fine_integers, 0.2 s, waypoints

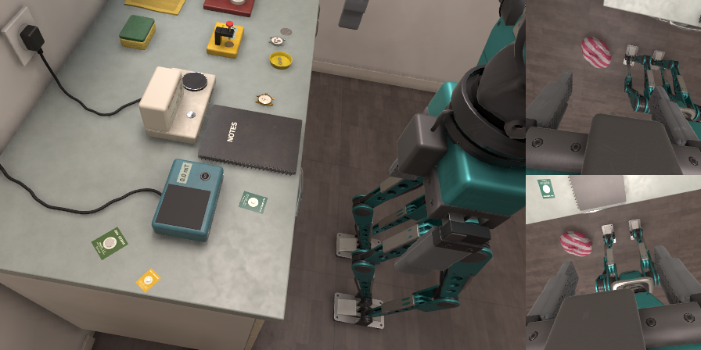R 409 26 335, 0 0 -100, 0 -100 0, 94. L 345 373 331, 0 0 -100, 0 -100 0, 94. Camera 491 556 626, 0 -55 -83, -98 -15 9
40907,2555,33510,-31403,13,-8,9400,34459,37344,33059,-31414,-10,11,9400

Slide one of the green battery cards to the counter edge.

40873,2564,33573,-31404,4,-12,9400,34425,37385,33049,-31413,-73,1,9400
